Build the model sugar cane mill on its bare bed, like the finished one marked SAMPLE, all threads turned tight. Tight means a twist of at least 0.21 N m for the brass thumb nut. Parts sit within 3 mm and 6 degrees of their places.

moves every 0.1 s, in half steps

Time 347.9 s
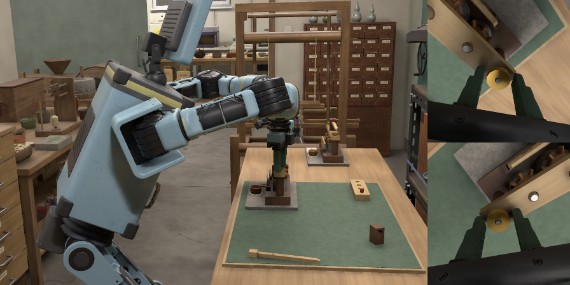C514 R546634686500600499539500592039e531561613 L554634737500600501450499587038e491574781

R500500500500392500500 L500500500500400500500
R500500500500392500500 L500500500500400500500e502490494
R500500500502392501500 L500500500500400500500
R500500500500390500500e503510497 L500498500500400500500
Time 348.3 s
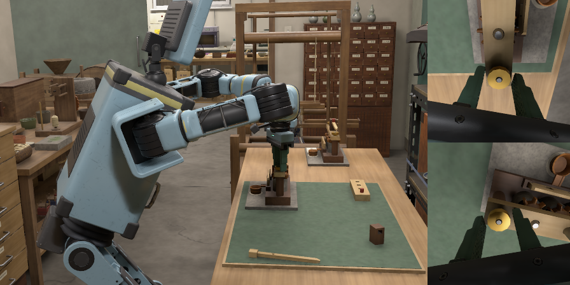C514 R546634686501600501458500591039e532565611 L554634737499600501404499528038e491573780

R500502500499390502500 L498502499500400500500
R499500502499392502500 L500500500501400498500e500490497
R500500500500392500500 L500500500501400498500
R500500500500392500500 L500498500498400499500e498486499
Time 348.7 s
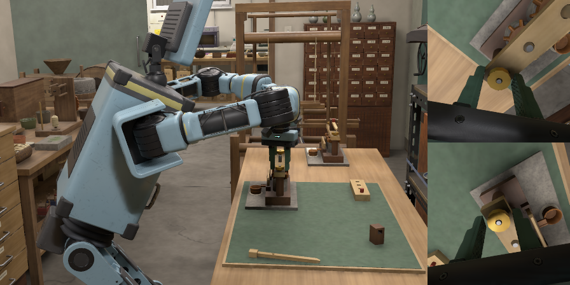C514 R546634686501600501405500532039e532568611 L554634737499600501411499455038e491571780

R500498500499392502500 L500498500498400499500
R499500502500392503500e503508500 L500500500500400500500
R500502500502392501500 L500502500500400500500
R501500498500390500500 L500500500498400499500e498490499
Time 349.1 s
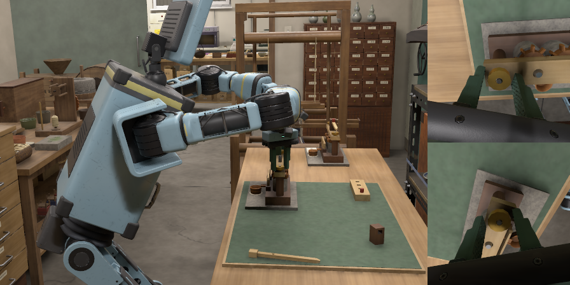C514 R547634686500600501413500452039e533570610 L554634737499600500467499405038e491569780

R500500500500392500500 L500500500498400499500
R499500502500394500500 L500498500500400500500e498486496
R500502500499392502500 L500502500500400500500
R500500500499390502500 L501500498501406498500
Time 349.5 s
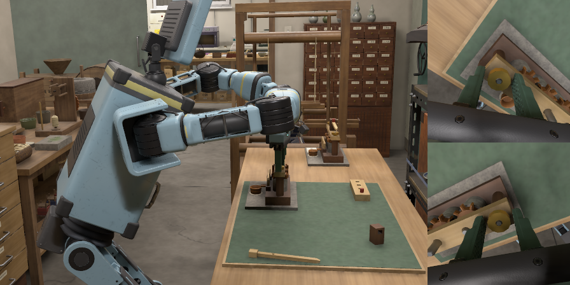C514 R546634686499600500475500403039e533573610 L554634737500600499541499409038e491567779

R500500500500392500500e502504501 L500500500500442500500e500490497
R500500500500392500500 L500498500500480500500
R500500500499392502500
R500500500499392502500
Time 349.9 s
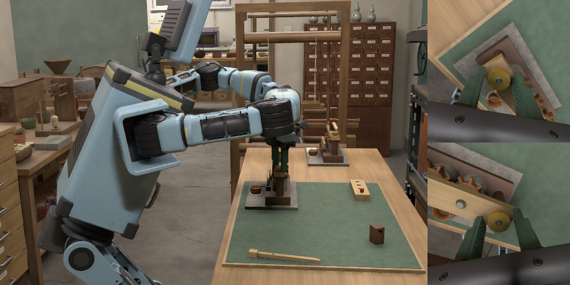C514 R546634686499600499554500416039e533575610 L554634737500600499556500417038e491565779

R500500500500392500500e502506501
R500500500500398500500
R498500499499436502500
hold
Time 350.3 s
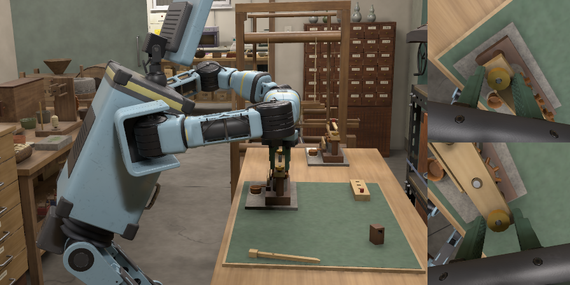C514 R546634686500600499592500460039e534576610 L554634737500600499556500417038e491566779

R500500500500496500500
R502500501500500500462 L500502500500500500462
hold
hold
